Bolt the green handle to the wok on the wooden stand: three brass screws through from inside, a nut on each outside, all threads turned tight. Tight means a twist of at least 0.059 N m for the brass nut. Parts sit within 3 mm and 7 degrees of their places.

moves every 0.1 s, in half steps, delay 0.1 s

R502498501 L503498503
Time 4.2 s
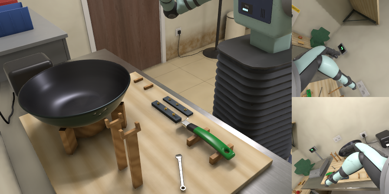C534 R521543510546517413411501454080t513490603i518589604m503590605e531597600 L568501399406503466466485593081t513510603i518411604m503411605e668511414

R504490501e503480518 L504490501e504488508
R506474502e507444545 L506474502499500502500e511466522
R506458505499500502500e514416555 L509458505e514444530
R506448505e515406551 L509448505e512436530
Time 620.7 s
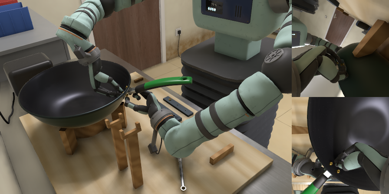C534 R475597405586546479454588508000t511538603i518544605m504544605e460555487 L479599404409466524470512405006t515474591i515447592m505464562e567565365

hold
hold
hold
hold
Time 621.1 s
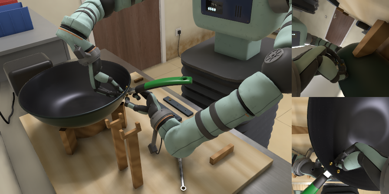C534 R475597405586546479454588508000t511538603i518544605m504544605e460555487 L479599404409466524471512405006t515474591i515447592m505464562e567565365

hold
hold
L503496502t499497500i500504500
Lt500496500i501505500
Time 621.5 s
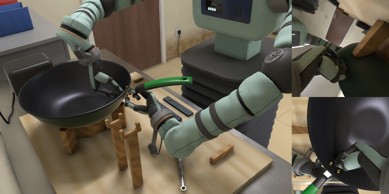C534 R475597405586546479454588508000t511538603i518544605m504544605e460555487 L479599404409466524471512405006t515474591i515447592m505464562e567565365

L503496502t500496500i501505500
Lt500497500i501505500
Lt500502500i500505500
L504496501496498502500i500501500
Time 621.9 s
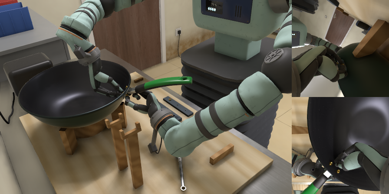C534 R475597405586546479454588508000t511538603i518544605m504544605e460555487 L479599405409466524471512405000t515470591i516453592m505464562e567565365

L503498502471484515500t500497498i500503498m500500499
L502498501444468527500t501492496i501506496m500500497e503458482
L503498500431464531500t501490495i502508494
L502498501428466531500t501492496i502507495m500500497
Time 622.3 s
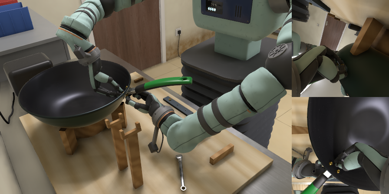C534 R475597405586546479454589508000t511538603i518544605m504544605e460555487 L479599405410460520487481403000t515471590i516454592m505464561e568558361

L502498501426468531500t501491496i502509495m500500497
L503500500430470529500
L504498501455482519500t501493497i498507496m500500497
Lt501493496
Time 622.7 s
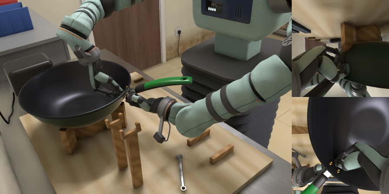C534 R475597405586546479454588508000t511538603i518544605m504544605e460555487 L480600404415453522514439422000t515469590i521457591m505464558e572554358

Lt501493496m500500497
Lt501492496i500508495
Lt500494498i501507497
Lt500495498i501506497m500499499
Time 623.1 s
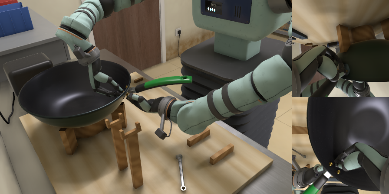C534 R475597405586546479454589508000t511537603i518543605m504544605e460555487 L480600405415452523518434427000t516466588i517457590m505463554e572554358

L500494500t500498500i499501499m500500502
L500494500t499504501i497494501m500500505
Lt499508502i498490502m500501507
L502494501510504497500i498490502m500500506
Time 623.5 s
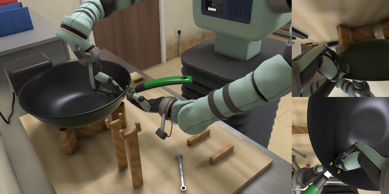C534 R475597405586546479454588508000t511537603i518543605m504544605e460555487 L480600405415452523518434427000t515466588i517457590m505463556e572554358

L502492501538516486500t499507502i498491502m500500502
L500492500562526475500t499505502i499495501m500500502
L503494500572532469500t499505502i500499500
L503496500573536468500i500501500
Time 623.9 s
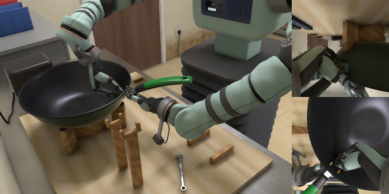C534 R475597405586546479454588508000t511538603i518543605m504544605e460555487 L479599404412456520499461408007t515474591i514446592m505464561e569557360

L503496500570538468500t500500499
L504496498560534471500t500498499
L506498499535520484500
L504498501
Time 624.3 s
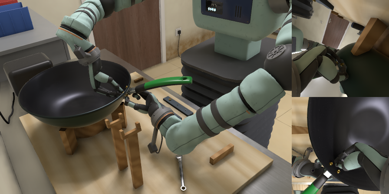C534 R475597405586547479454588508000t511538603i518543605m504544605e460555487 L479599404409466524472507404008t514475591i515447592m505464562e567564364

hold
hold
hold
hold
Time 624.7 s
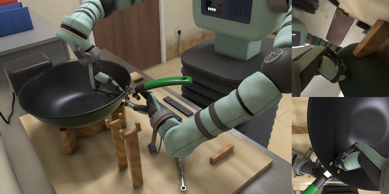C534 R475597405586546479454588508000t511538603i518543605m504544605e460555487 L479599404409466525470512405006t514474590i515447592m505464562e567565365

hold
hold
hold
Lt500498500i500504499
